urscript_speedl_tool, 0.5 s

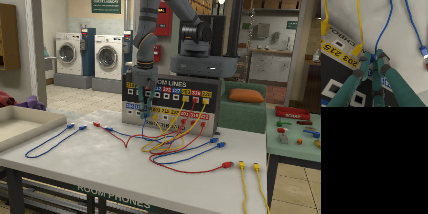R -50 330 1101, 1 99 17, -46 16 -87, 18. Base. Camera 396, 1 26 97, 100 -5 0

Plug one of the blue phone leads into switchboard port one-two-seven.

speedl(in_tool([-0.002, -0.014, 0.003, 0.00, 0.00, 0.00]), a=5)
rq_move(235)
set_base([0.000, 0.000, 0.000])
